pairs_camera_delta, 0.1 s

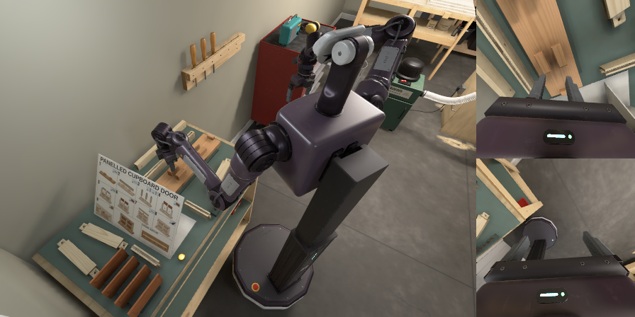R 299 -311 1228, -5 65 76, 87 -35 35, 110. L -315 31 1148, -4 65 76, 53 66 -53, 40. Base. Camera 1050, 5 -64 -76

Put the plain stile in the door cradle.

R: position x=+0 y=+0 z=+0 rotation rx=-0.1 ry=+0.0 rz=+0.0 | L: position x=-33 y=-13 z=+8 rotation rx=+0.8 ry=-6.6 rz=-6.9 | base forward=+0 left=+0 turn_left=+0.0
